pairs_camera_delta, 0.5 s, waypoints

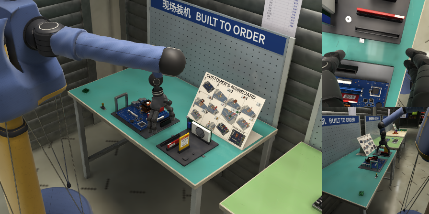R 10 93 2111, 14 90 42, -68 39 -62, 142, tips 0 -83 177, 15 80 178, -15 83 178. Base. Camera 1309, 1 -84 -54

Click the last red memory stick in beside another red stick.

position x=+82 y=+49 z=-74 rotation rx=-0.1 ry=-0.4 rz=-0.3 grip=-1 thumb thumb_x=+0 thumb_y=+0 thumb_z=+0 index index_x=+0 index_y=+0 index_z=+0 middle middle_x=+0 middle_y=-1 middle_z=+0 | base forward=+0 left=+0 turn_left=+0.0
